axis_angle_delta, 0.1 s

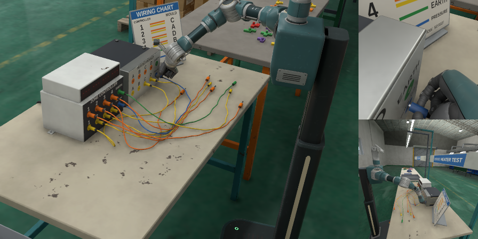R 619 -313 890, 48 10 -87, -15 -97 -20, 0, tips 18 36 105, 18 58 108, 7 45 62, -10 43 56, -22 42 51. Base. Camera 106 1688 1948, 16 -83 -53, -97 -24 7

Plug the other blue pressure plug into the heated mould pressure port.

position: 1.2 0.3 0.2; rotation: 0.19 -0.62 0.76 0.5; gripper: 0.0; thumb: 0.5 2.2 -1.4; index: 0.6 -2.3 -1.7; middle: 0.0 0.0 0.0; ring: -0.1 0.0 0.1; little: 0.0 0.0 0.0
base: 0.0 0.0 0.0
